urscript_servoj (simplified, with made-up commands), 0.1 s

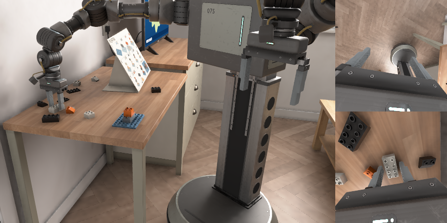R joints 92 47 -123 63 -62 15 -93, 570 -524 24, 0 0 -100, 38 -92 0, 44. L joints -36 136 44 114 -72 31 149, 459 371 307, 0 0 -100, 0 -100 0, 110. Torso joints 674. Base. Camera 1037 659 516, -64 -66 -40, -73 69 2
right: servoj([1.6092, 0.8131, -2.1456, 1.0932, -1.0861, 0.2646, -1.6266])
right: rq_move(152)
left: servoj([-0.6325, 2.3707, 0.7685, 1.9872, -1.2564, 0.5409, 2.6092])
left: rq_move(0)
set_torso([0.674])
set_base([0.000, 0.000, 0.0000])

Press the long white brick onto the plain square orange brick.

right: servoj([1.5991, 0.8104, -2.1455, 1.0860, -1.0769, 0.2638, -1.6278])
set_base([0.000, 0.000, -0.0001])
